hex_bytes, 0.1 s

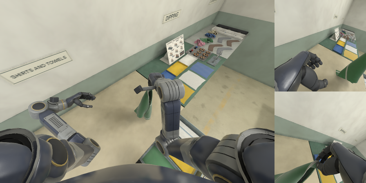R 80 415 332, -2 97 24, -8 -24 97, 0, tips 17 43 123, 22 58 126, 4 56 124, -13 51 122, -28 53 109. L -298 529 293, 76 64 0, 0 0 -100, 47, tips 15 -16 125, 21 -78 126, 4 -78 126, -12 -78 122, -28 -80 109. Base. Head 0 54. Camera 1686, 0 81 58, 100 0 0

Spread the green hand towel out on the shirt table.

800800800800800800FFF80080080080080080080080080080080080080080080080080080080080080082C800800800800800800800800800800800800800800800800800800800800
